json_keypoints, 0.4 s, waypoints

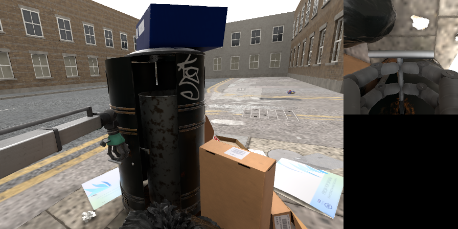R 906 136 509, 0 -16 -99, 0 99 -16, 3, tips 18 -10 130, 18 9 130, -18 10 129, -18 -10 130. Camera 309 -518 951, 85 46 -24, 47 -88 -4
{"arm": {"points": [905.9, 155.9, 627.2, 906.2, 125.1, 510.6, 906.2, 147.7, 506.9], "thumb": [18.4, -10.1, 129.8], "index": [18.4, 8.7, 129.6], "middle": [-18.4, 9.5, 128.9], "ring": [-18.4, -9.5, 130.2]}}

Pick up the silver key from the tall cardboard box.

{"arm": {"points": [909.5, 156.7, 627.2, 909.9, 127.3, 510.4, 909.9, 147.1, 507.2], "thumb": [18.4, -6.0, 127.8], "index": [18.4, -2.2, 121.7], "middle": [-18.4, -2.3, 120.6], "ring": [-18.4, -0.3, 125.9]}}
